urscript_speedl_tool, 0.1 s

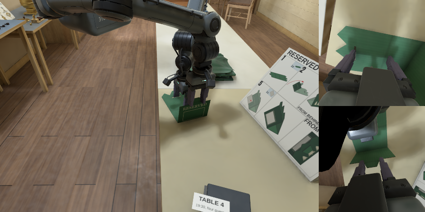R 155 475 627, 0 100 -1, 94 1 35, 44. L 112 566 745, -1 100 2, 35 2 -94, 93. Base. Camera 580, 1 63 78, 100 -2 0

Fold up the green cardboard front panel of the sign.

speedl(in_tool([-0.013, -0.015, 0.005, -0.07, 0.05, 0.48]), a=5) # right
rq_move(98) # right
speedl(in_tool([0.000, 0.000, 0.000, 0.00, 0.00, 0.00]), a=5) # left
rq_move(0) # left
set_base([0.000, 0.000, 0.00])
